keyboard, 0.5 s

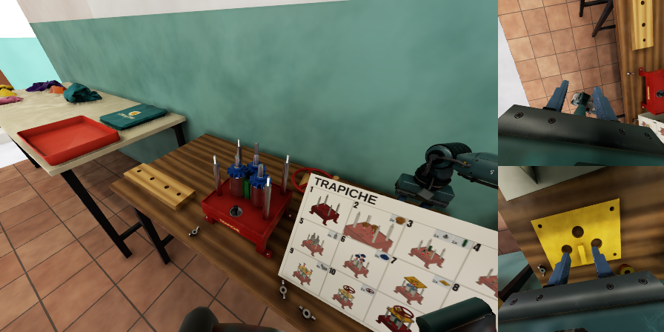R 485 452 371, 0 100 -1, -84 1 53, 40. L -402 199 131, -14 96 23, 84 -1 54, 46. Base. Head -13 36. Camera 551, 0 59 81, 100 0 0

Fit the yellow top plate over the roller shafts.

R> f20
